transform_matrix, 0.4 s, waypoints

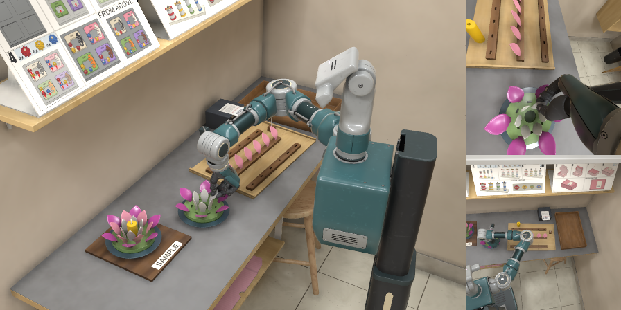R 452 -168 69, 40 10 -91, -68 -63 -37, 0, tips 15 39 124, 23 51 125, 7 52 125, -10 43 56, -22 42 51. Base. Camera -10 1113 1125, 25 -79 -56, -95 -30 0
matrix: 0.611 -0.682 0.403 0.452 -0.769 -0.631 0.098 -0.168 0.187 -0.370 -0.910 0.069; gripper: 0.000; thumb: 0.015 0.039 0.124; index: 0.023 0.051 0.125; middle: 0.007 0.052 0.125; ring: -0.010 0.043 0.056; little: -0.022 0.042 0.051
base: 0.000 0.000 0.000

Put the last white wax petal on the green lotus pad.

matrix: 0.628 -0.670 0.396 0.451 -0.758 -0.641 0.119 -0.168 0.174 -0.375 -0.911 0.068; thumb: 0.017 0.056 0.117; index: 0.021 0.040 0.120; middle: 0.005 0.045 0.121; ring: -0.010 0.044 0.055
